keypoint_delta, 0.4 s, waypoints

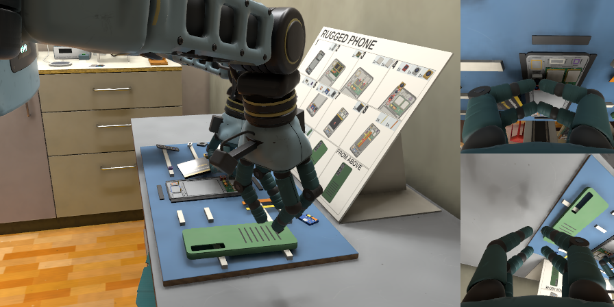R 68 268 489, 14 98 14, -70 0 72, 12, tips 18 -14 131, 19 14 131, -19 14 131, -19 -14 131. L -13 363 796, -25 97 -6, 25 0 -97, 3, tips 19 9 109, 19 -10 109, -19 -6 108, -19 7 108. Base. Camera 384, 1 36 93, 100 -2 0

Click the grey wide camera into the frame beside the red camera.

R500500500498501504504501498t500501500i500499500m500500500r500501500 L500508500499500504501500496t500496498i500505497m500502499r500498499 B500500500
